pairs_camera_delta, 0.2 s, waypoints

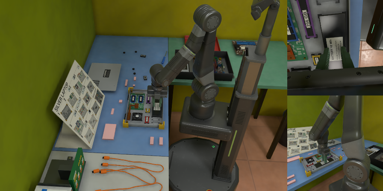R 76 51 1659, 0 76 64, 100 4 -5, 25. Base. Camera 1151, 0 -76 -65

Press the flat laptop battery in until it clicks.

position x=+0 y=+0 z=+0 | base forward=+0 left=+0 turn_left=+0.0
